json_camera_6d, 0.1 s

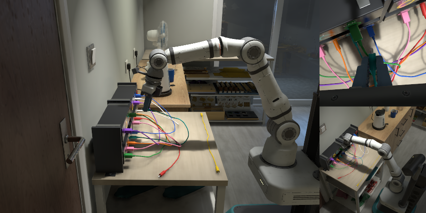R -58 5 1238, -23 87 43, 31 -35 88, 11. Base. Camera 624, -1 -93 -36
{"arm": {"position": [-0.058, 0.005, 1.238], "rotation": [-0.921, -0.338, 0.192, 0.314, -0.352, 0.882], "gripper": 0.011}, "base": [0.000, 0.000, 0.000]}

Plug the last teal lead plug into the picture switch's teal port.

{"arm": {"position": [-0.076, 0.025, 1.197], "rotation": [-0.953, -0.294, 0.078, 0.187, -0.363, 0.913], "gripper": 0.000}, "base": [0.000, 0.000, 0.000]}
